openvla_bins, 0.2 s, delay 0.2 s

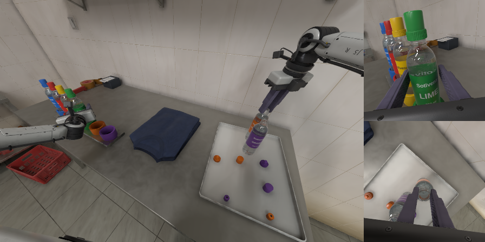R 366 -51 527, -2 66 75, 99 -11 13, 26. L -548 -71 660, -51 -41 75, 85 -34 40, 64. Base. Head 14 40. Camera 502, 0 -76 -64

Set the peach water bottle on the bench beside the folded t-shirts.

123 113 117 128 128 128 42 139 140 114 128 128 128 128 128 128 128 128 128
